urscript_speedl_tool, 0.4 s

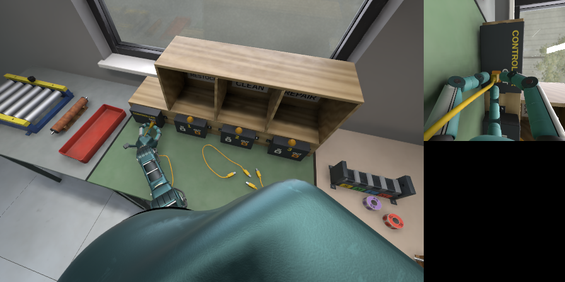R -315 718 541, -6 16 98, 55 -82 17, 23, tips 0 -20 152, 17 10 153, -18 10 153. Base. Head -43 57. Camera 768, 0 84 54, 100 0 0

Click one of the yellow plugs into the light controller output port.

speedl(in_tool([0.011, -0.012, -0.020, -0.02, -0.03, -0.01]), a=5)
rq_move(240)
set_thumb([0.000, 0.020, -0.001])
set_index([-0.017, -0.012, 0.001])
set_middle([0.017, -0.009, 0.000])
set_base([0.000, 0.000, 0.000])
set_head([0.00, 0.00])
